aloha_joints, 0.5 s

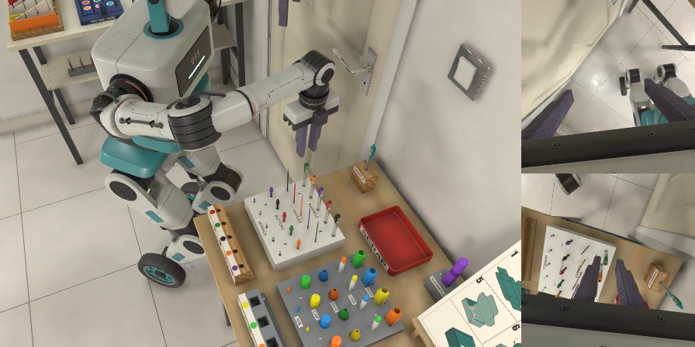R joints 118 21 -108 84 -63 87 -82, 485 -86 142, 0 0 -100, 64 77 0, 27. L joints -8 125 43 110 -45 103 -139, 316 306 285, 0 0 -100, 0 -100 0, 128. Torso joints 271. Base. Camera 618 -839 988, -20 59 -78, 95 33 0
[-0.134, 2.187, 0.744, 1.912, -0.782, 1.805, -2.420, 1.00, 2.067, 0.359, -1.877, 1.465, -1.095, 1.514, -1.431, 0.21, 0.271, 0.000, 0.000, 0.000]

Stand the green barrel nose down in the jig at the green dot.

[-0.134, 2.187, 0.744, 1.912, -0.782, 1.805, -2.420, 1.00, 2.052, 0.375, -1.910, 1.466, -1.109, 1.486, -1.299, 0.21, 0.271, 0.000, 0.000, 0.000]
